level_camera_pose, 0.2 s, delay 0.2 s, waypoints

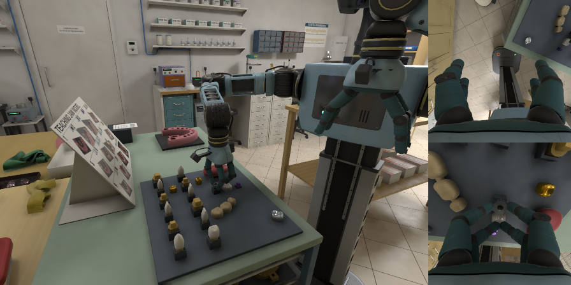R 22 376 602, 6 100 4, -53 0 85, 19, tips 19 -17 131, 19 18 131, -19 7 127, -19 -7 127. L 276 138 392, 0 100 0, -69 0 72, 112, tips 19 66 131, 19 -66 131, -19 -66 131, -19 66 131. Base. Camera 418, 0 37 93, 100 0 0
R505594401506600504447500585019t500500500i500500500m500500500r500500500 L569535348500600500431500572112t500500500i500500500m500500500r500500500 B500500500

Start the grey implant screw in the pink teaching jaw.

R505586401507600504447501585004t500509497i500486495m500498499r500502499 B501501500
